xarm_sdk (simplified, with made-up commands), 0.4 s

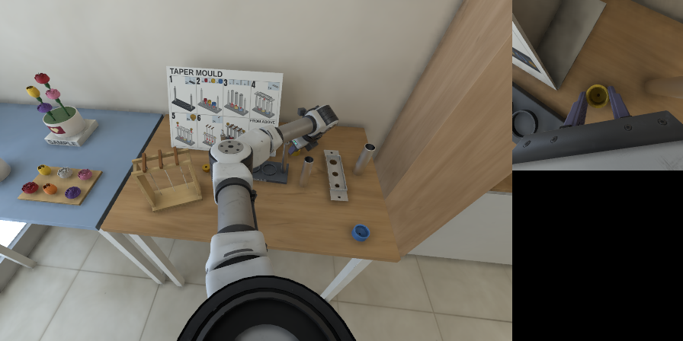R 919 -79 804, 32 27 -91, 65 -76 0, 37. Base. Head 6 50. Camera 247 8 1458, 64 7 -77, 10 -99 0
arm.set_servo_cartesian([918.9, -78.6, 804.5, 179.7, -24.6, 41.0])
arm.set_gripper_position(289)
base.move(0.0, 0.0, 0.0)
head.move(5.8, 50.0)

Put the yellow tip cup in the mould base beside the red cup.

arm.set_servo_cartesian([916.7, -63.7, 860.7, 179.6, -24.7, 43.0])
arm.set_gripper_position(259)
base.move(-0.1, 0.3, 0.0)
